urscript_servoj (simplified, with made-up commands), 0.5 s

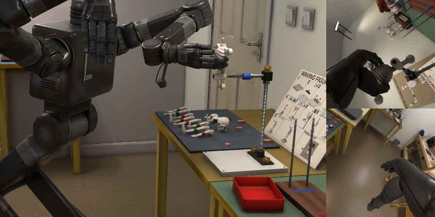R joints 157 67 -114 101 -102 115 -102, 407 -458 428, 0 0 -100, 50 -86 0, 96, tips 15 -12 123, 21 106 124, 4 106 125, -13 107 122, -28 104 102. L joints 119 21 -111 131 15 -104 23, 501 85 348, 78 62 1, -62 78 -1, 51, tips 15 -14 124, 24 -79 126, 6 -82 125, -10 -43 56, -22 -41 51. Torso joints 230. Base. Camera 1025 -1500 617, -40 88 -25, 91 42 3
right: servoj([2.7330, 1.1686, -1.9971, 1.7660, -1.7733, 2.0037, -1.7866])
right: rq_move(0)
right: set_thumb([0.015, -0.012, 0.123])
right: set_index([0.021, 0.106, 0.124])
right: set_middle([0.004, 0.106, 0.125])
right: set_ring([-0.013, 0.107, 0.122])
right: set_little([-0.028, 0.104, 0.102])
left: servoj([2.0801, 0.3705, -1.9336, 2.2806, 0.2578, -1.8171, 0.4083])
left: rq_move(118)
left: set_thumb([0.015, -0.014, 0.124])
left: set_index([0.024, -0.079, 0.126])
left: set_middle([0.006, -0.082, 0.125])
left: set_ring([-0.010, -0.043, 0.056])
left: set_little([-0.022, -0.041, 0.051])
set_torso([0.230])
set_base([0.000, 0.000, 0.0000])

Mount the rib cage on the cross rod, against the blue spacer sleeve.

left: servoj([2.0797, 0.3979, -1.9303, 2.2862, 0.2592, -1.7958, 0.4081])
left: rq_move(158)
left: set_thumb([0.017, -0.047, 0.116])
left: set_index([0.022, -0.063, 0.123])
left: set_middle([0.006, -0.063, 0.121])
left: set_little([-0.021, -0.041, 0.052])
set_base([0.000, 0.000, 0.0001])
